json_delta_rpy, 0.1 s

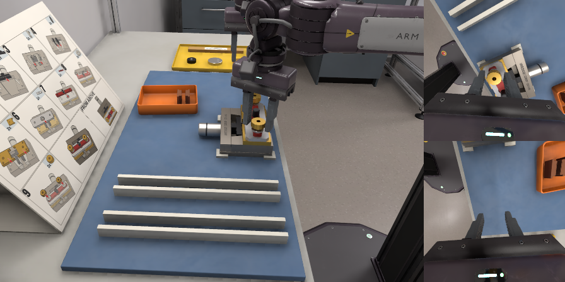R 443 -206 117, 0 0 -100, 100 0 0, 42. L 420 70 91, 0 0 -100, 88 -48 0, 38. Base. Camera 490 641 450, 3 -81 -59, -100 -5 2

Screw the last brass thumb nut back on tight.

{"left": {"position": {"x": 0.0, "y": -0.3, "z": 0.4}, "rotation": {"roll": 0.0, "pitch": -0.2, "yaw": 12.7}}}
